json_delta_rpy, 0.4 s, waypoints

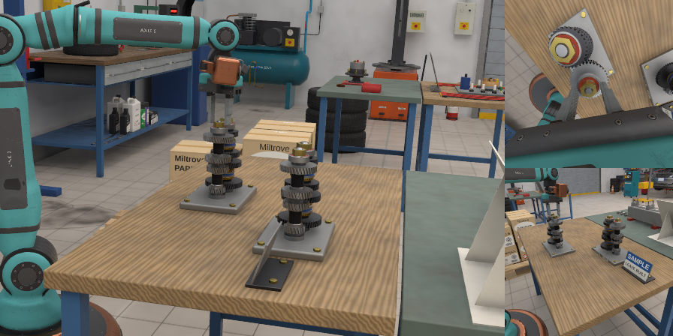R 509 218 237, 0 0 -100, 96 -29 0, 41. Base. Camera 983 -1557 536, -20 95 -23, 97 22 5

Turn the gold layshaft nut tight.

{"arm": {"position": {"x": -38.2, "y": -18.1, "z": 75.7}, "rotation": {"roll": 0.0, "pitch": 0.0, "yaw": 0.4}, "grip": 0.70}, "base": {"forward": -0.9, "left": 0.1, "turn_left": 0.0}}
